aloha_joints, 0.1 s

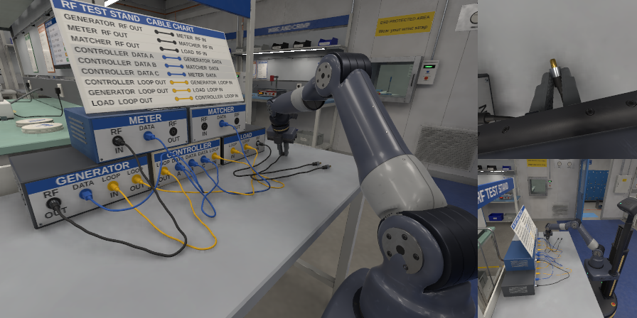R joints 33 52 50 -21 62 55, 573 -409 26, 6 -41 -91, -99 -17 1, 15. Torso joints 376. Base. Camera 87 426 319, 63 -71 -33, -74 -67 2
[0.567, 0.906, 0.879, -0.361, 1.089, 0.958, 0.13, 0.376, 0.000, 0.000, 0.000]

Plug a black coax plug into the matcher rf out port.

[0.558, 0.844, 0.874, -0.326, 1.126, 0.846, 0.06, 0.377, 0.000, 0.000, 0.000]
